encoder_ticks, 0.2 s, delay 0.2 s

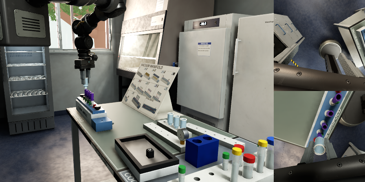R joints 93 6 -114 86 -67 5 90, 529 -70 182, 0 0 -100, -98 18 0, 27. L joints -34 145 29 104 -59 37 145, 503 384 452, 0 0 -100, 0 -100 0, 110. Torso joints 864. Base. Camera -502 -669 362, 94 28 -20, 29 -96 0
3108,2117,749,3028,1291,2102,3077,27,1662,3700,2378,3226,1377,2469,3695,110,864,0,0,2048

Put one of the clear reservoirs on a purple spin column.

3099,2115,745,3022,1296,2095,3073,26,1662,3700,2377,3226,1377,2469,3695,110,864,0,0,2048
